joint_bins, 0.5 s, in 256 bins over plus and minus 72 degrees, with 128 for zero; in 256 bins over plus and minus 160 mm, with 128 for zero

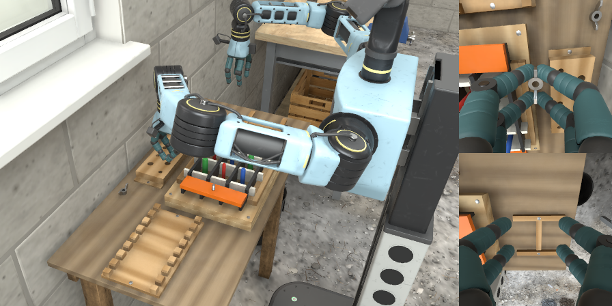R joints 99 66 -94 97 -86 94 -59, 484 -341 140, 0 0 -100, 0 -100 0, 50, tips 19 -34 131, 19 33 131, -19 33 131, -19 -34 131. L joints 103 23 -108 84 -77 79 52, 518 83 97, 1 1 -100, 100 -9 1, 0, tips 19 7 130, 19 -7 130, -19 -7 131, -19 7 131. Torso joints 667. Base. Camera 38 969 836, 27 -76 -59, -93 -36 4

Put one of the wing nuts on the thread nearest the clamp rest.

128 128 128 128 128 128 128 116 128 128 128 128 128 128 128 128 128 128 128 128 129 103 131 126 131 126 150 0 128 128 128 128 128 128 128 128 128 128 128 128 127 128 128 128
